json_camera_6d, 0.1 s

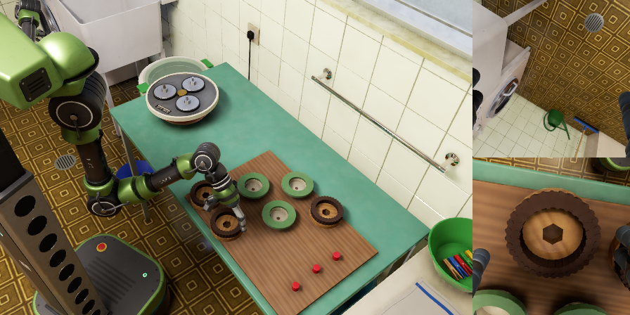R -30 186 1307, 1 68 73, -77 -47 44, 120, tips 0 -69 146, 12 68 147, -12 68 147. L -904 -497 1866, -11 26 96, -55 79 -28, 126, tips 0 75 145, 12 -74 147, -12 -74 147. Base. Camera 1981, 0 -68 -73
{"right": {"position": [-0.030, 0.186, 1.307], "rotation": [-0.643, 0.564, -0.519, -0.766, -0.468, 0.441], "gripper": 0.120, "thumb": [0.000, -0.069, 0.146], "index": [0.012, 0.068, 0.147], "middle": [-0.012, 0.068, 0.147]}, "left": {"position": [-0.904, -0.497, 1.866], "rotation": [0.825, 0.562, -0.053, -0.553, 0.786, -0.276], "gripper": 0.126, "thumb": [0.000, 0.075, 0.145], "index": [0.012, -0.074, 0.147], "middle": [-0.012, -0.074, 0.147]}, "base": [0.000, 0.000, 0.000]}

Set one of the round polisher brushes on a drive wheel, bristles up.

{"right": {"position": [-0.030, 0.201, 1.325], "rotation": [-0.642, 0.564, -0.519, -0.766, -0.468, 0.440], "gripper": 0.115, "thumb": [0.000, -0.064, 0.147], "index": [0.012, 0.064, 0.148], "middle": [-0.012, 0.064, 0.148]}, "left": {"position": [-0.904, -0.497, 1.866], "rotation": [0.826, 0.562, -0.054, -0.553, 0.786, -0.276], "gripper": 0.126, "thumb": [0.000, 0.075, 0.145], "index": [0.012, -0.074, 0.147], "middle": [-0.012, -0.074, 0.147]}, "base": [0.000, 0.000, 0.000]}
